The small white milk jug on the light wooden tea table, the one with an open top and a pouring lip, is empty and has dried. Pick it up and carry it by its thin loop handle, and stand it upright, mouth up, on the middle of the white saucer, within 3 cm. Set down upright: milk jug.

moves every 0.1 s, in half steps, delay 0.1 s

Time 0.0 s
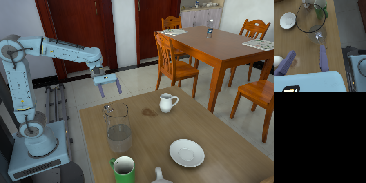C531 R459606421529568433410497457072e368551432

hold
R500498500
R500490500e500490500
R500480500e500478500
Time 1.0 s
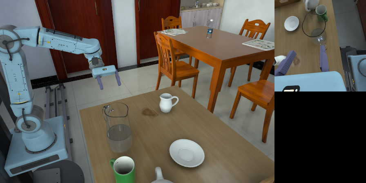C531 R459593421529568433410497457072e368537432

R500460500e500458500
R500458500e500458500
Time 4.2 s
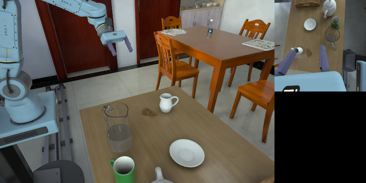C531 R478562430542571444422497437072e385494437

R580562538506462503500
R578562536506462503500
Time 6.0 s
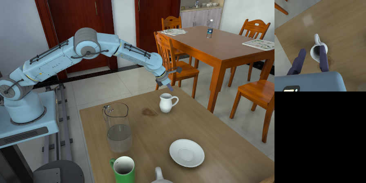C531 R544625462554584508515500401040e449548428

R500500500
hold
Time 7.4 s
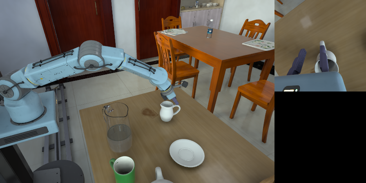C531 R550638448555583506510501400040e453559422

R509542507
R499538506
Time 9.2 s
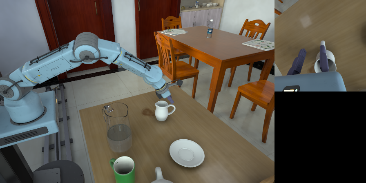C531 R542635448555584506510501400040e449549422

R485484480
R491490477
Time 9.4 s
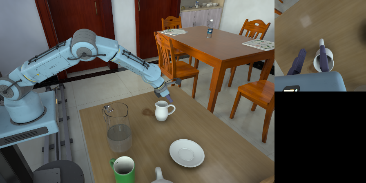C531 R540632447555584506510500400040e447546421

R493496481
R496498486
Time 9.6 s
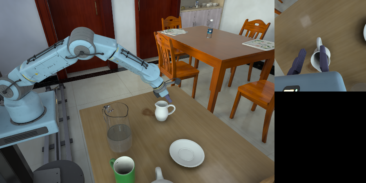C531 R539631444554584506510501400040e446545419

R499500492
hold
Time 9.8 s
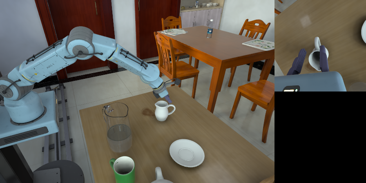C531 R539631442554584506510501400040e446544418

hold
R504512501498504500500
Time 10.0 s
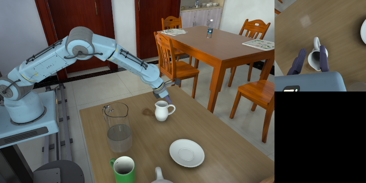C531 R539631442554584506510501400040e446544417

R508526503498508500500
R515534506500508500500
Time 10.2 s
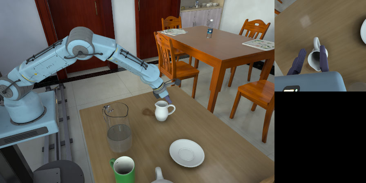C531 R539632442554584505509500400040e446545418

R520532501500506500500
R522534499
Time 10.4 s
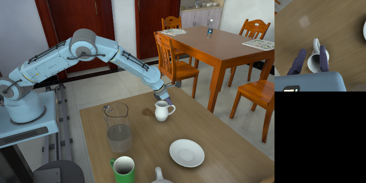C531 R541636443555584503505500400040e448547421

R521532503
R517528506
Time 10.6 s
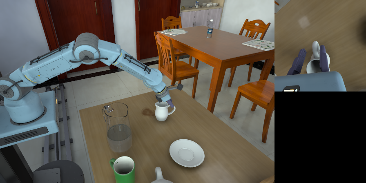C531 R543639443554584502504500400040e450552421

R513520506
R506510503
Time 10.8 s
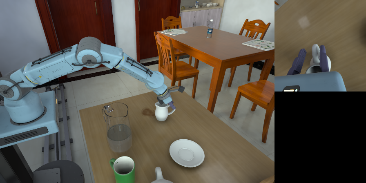C531 R545642443554584502504500400040e451555422

hold
R500500500
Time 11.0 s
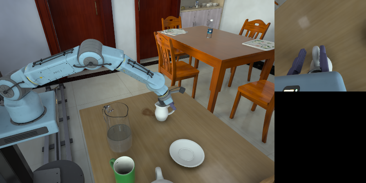C531 R546644444554584502504500400040e452557422

hold
R500500502500500500484
R499500506
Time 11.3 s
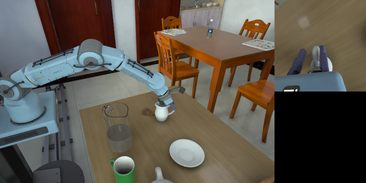C531 R546644444554584502504500400040e452557423

R499500510500500500460
hold
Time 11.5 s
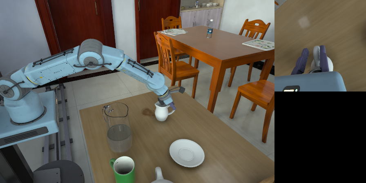C531 R546644445554584502504500400027e452557423

R500500502
hold
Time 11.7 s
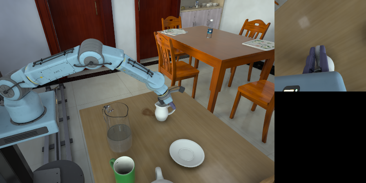C531 R546644445554584502504500400012e452557424

R500498500
R500486500
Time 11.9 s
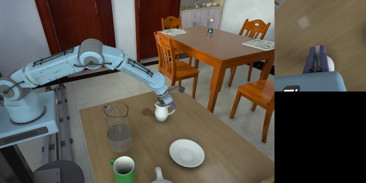C531 R546644445554584502504500400012e452557424

R500470500
R501450496
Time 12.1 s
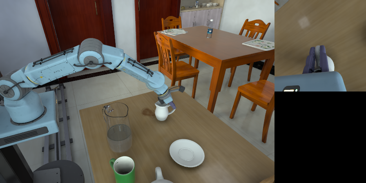C531 R546642445555584502504500400012e452556424

R501440492
R503444490500500502500
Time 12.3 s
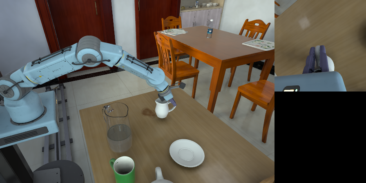C531 R546636445555584502504500400012e451554423

R503456490
R503476494
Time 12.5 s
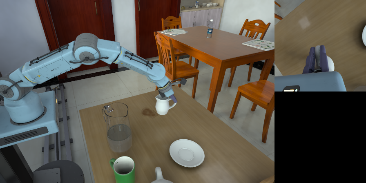C531 R546631444554584502504500400012e449551421

hold
hold
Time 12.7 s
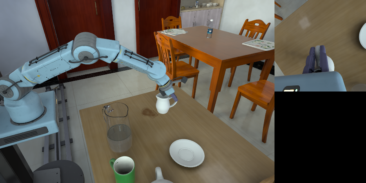C531 R547629443554584502504500400012e449550420

hold
B500500499
B500497490
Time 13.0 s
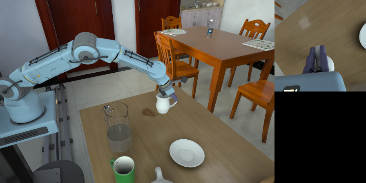C531 R547629443554584502504500400012e449550420

B500493473
B500488455
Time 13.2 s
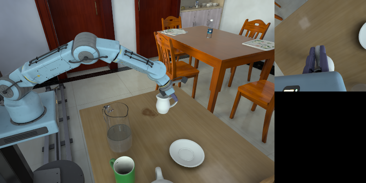C531 R547629441554584501503500400012e449550419

B501485443
B501484439
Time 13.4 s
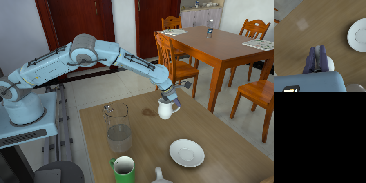C531 R549629426554584498497499400012e449550410

B501486443
B502489454
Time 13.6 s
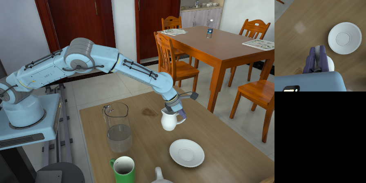C531 R550629403554584493487500401012e449550396

B502494470
hold
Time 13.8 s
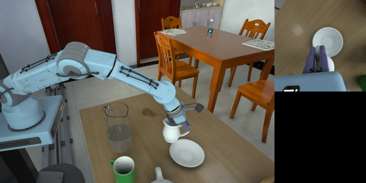C531 R549629385553584489480500402012e448550386

hold
hold
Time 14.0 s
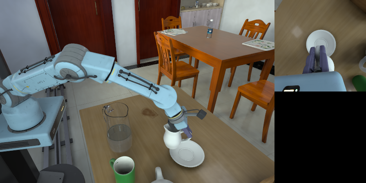C531 R549629380553584488478500402012e448550383

hold
hold
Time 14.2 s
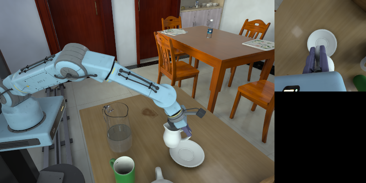C531 R549629381553584488478500402012e448550384

R500498500
R509500496500502500500
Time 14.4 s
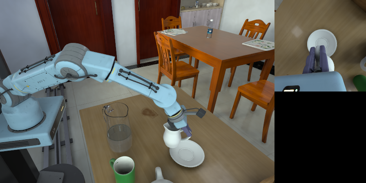C531 R549629381553584488478500402012e448550384

R518504492500504500500
R530506489501506502500
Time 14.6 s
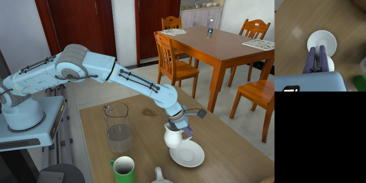C531 R550629380553584487477500403012e449551384

R538506486501508502500
R543510484500510500500
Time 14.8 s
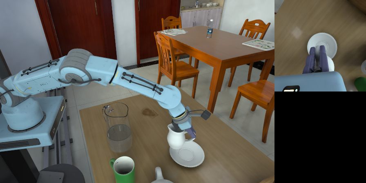C531 R554630379552584486475500403012e451554385

R543514484500510500500
R540520486500510500500
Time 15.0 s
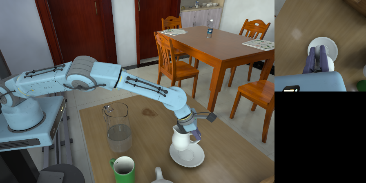C531 R558631377552584484471500404012e453561386

R531526487500508500500
R518526492
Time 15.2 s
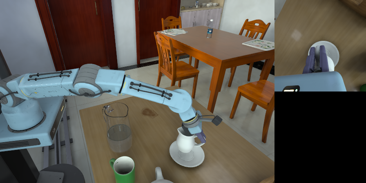C531 R563634376551584483467500405012e457569388

R507522497
R502512499
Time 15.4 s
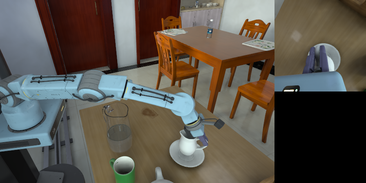C531 R564637375551584482467500406012e458576390

hold
hold
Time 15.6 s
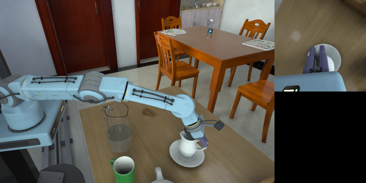C531 R564638375551584482467500406012e459577390

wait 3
R498502501
R498508501
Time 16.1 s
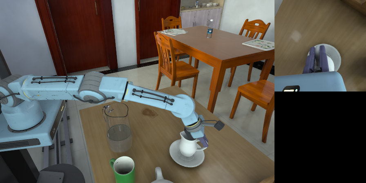C531 R564638375551584482467500406012e459577390

R498510501
R498510501
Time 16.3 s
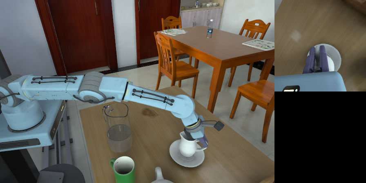C531 R564639375551584482467500406012e459578390

R498508501
R498508501
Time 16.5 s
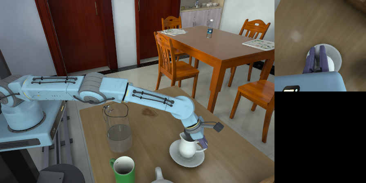C531 R564640375551584482467500406012e459578390

R498510501
R498510501
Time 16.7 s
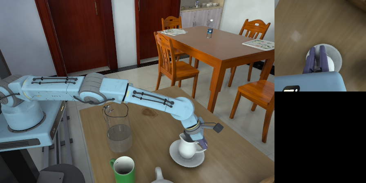C531 R564641375551584482467500406012e459579390

R498510501
R498510501
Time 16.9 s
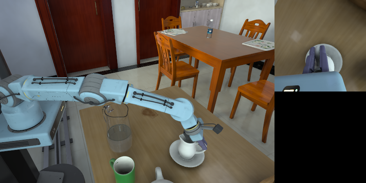C531 R564642375551584482467500406012e459579390

R500498500
hold
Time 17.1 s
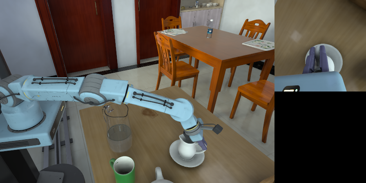C531 R564642375551584482467500406012e459579390

R501498502
hold
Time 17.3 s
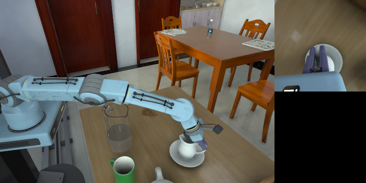C531 R564642375551584482467500406012e459579390

hold
hold
R498500501500500500524
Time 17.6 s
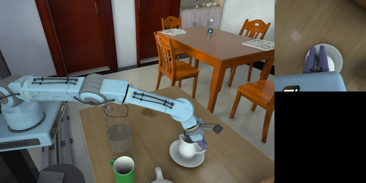C531 R564642375551584482467500406012e459580390

hold
hold
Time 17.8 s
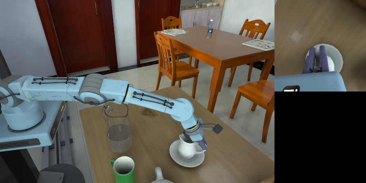C531 R564642375551584482467500406017e459579390

hold
hold
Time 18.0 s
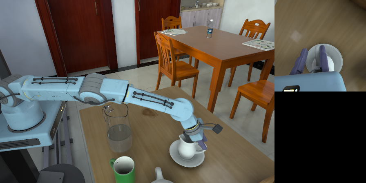C531 R564642375551584482467500406037e459579390

hold
R499498498
R494492496
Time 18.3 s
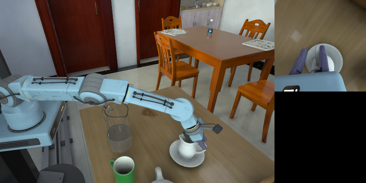C531 R564642375551584482467500406037e459579390

R488484492
R484476494
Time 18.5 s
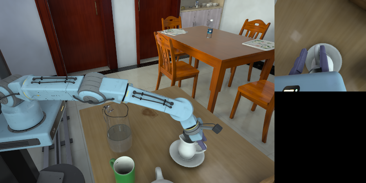C531 R563641375551584482467500406037e459578390

R482472499
R484468503
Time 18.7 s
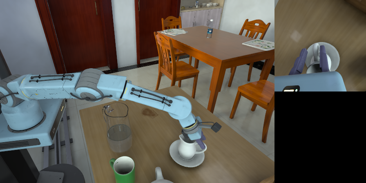C531 R561637374551584482467500406037e457571387

R486466504500500500536
R486454504
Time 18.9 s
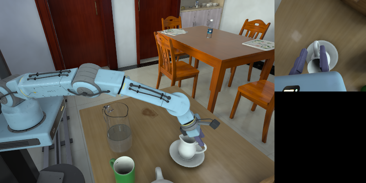C531 R560635375551584482467500406037e456568387

R484438504
R486426504
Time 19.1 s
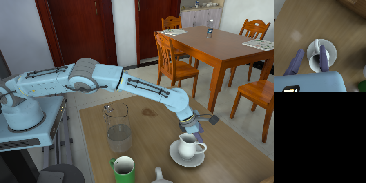C531 R558629375551584482467500406053e455563387

R491428504
R494440502
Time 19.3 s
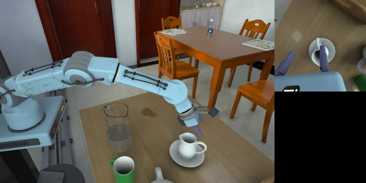C531 R557621376551584482467500406072e452557387

R497454503
R501476502
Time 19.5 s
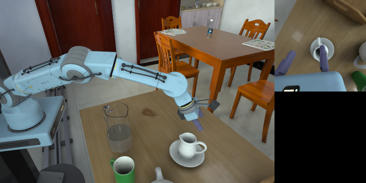C531 R556615376551584482467500406072e451553387

hold
hold
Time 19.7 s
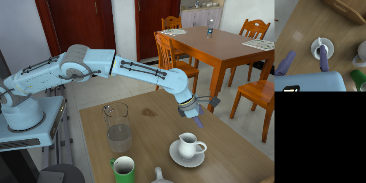C531 R556613376551584482467500406072e450552387

hold
hold
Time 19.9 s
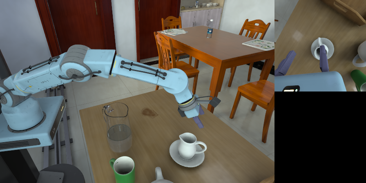C531 R556613376551584482467500406072e451552387

hold
hold
